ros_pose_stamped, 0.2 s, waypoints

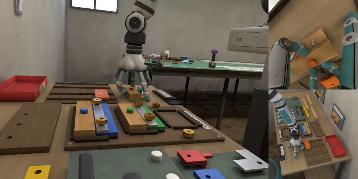R 500 -168 7, 0 0 -100, 100 1 0, 41, tips 0 -29 132, 104 -34 137, 16 23 132, -16 23 132, -100 -33 140. Base. Camera 672 543 195, -24 -94 -23, -97 23 8
pose: {position: {x: 0.4999, y: -0.1677, z: 0.0073}, orientation: {x: -0.704, y: -0.710, z: 0.001, w: 0.001}}
gripper: {position: 0.0406}
thumb: {thumb_x: 0.0000, thumb_y: -0.0287, thumb_z: 0.1321}
index: {index_x: 0.1038, index_y: -0.0337, index_z: 0.1370}
middle: {middle_x: 0.0160, middle_y: 0.0232, middle_z: 0.1321}
ring: {ring_x: -0.0160, ring_y: 0.0231, ring_z: 0.1324}
little: {little_x: -0.1004, little_y: -0.0326, little_z: 0.1396}
base: {forward: 0.0000, left: 0.0000, turn_left: 0.000}

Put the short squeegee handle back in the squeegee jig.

pose: {position: {x: 0.5000, y: -0.1683, z: 0.0267}, orientation: {x: -0.704, y: -0.710, z: 0.001, w: 0.001}}
gripper: {position: 0.0256}
thumb: {thumb_x: 0.0000, thumb_y: -0.0214, thumb_z: 0.1287}
index: {index_x: 0.0983, index_y: -0.0317, index_z: 0.1404}
middle: {middle_x: 0.0131, middle_y: 0.0172, middle_z: 0.1295}
ring: {ring_x: -0.0131, ring_y: 0.0171, ring_z: 0.1298}
little: {little_x: -0.1009, little_y: -0.0329, little_z: 0.1390}
base: {forward: -0.0001, left: 0.0001, turn_left: 0.000}
